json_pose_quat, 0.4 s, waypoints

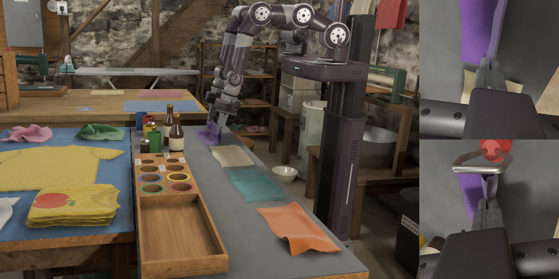R 503 -77 64, 24 6 -97, -97 -1 -24, 2. L 501 104 65, 24 -5 -97, -97 1 -24, 2. Base. Camera 887 1682 486, -20 -94 -28, -98 20 3
{"right": {"position": [0.503, -0.077, 0.064], "rotation": [0.105, -0.707, 0.697, -0.064], "gripper": 0.002}, "left": {"position": [0.501, 0.104, 0.065], "rotation": [0.069, -0.698, 0.706, -0.101], "gripper": 0.002}, "base": [0.000, 0.000, 0.000]}

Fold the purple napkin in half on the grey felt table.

{"right": {"position": [0.477, -0.077, 0.043], "rotation": [0.147, -0.703, 0.689, -0.098], "gripper": 0.000}, "left": {"position": [0.476, 0.105, 0.045], "rotation": [0.104, -0.691, 0.701, -0.140], "gripper": 0.000}}
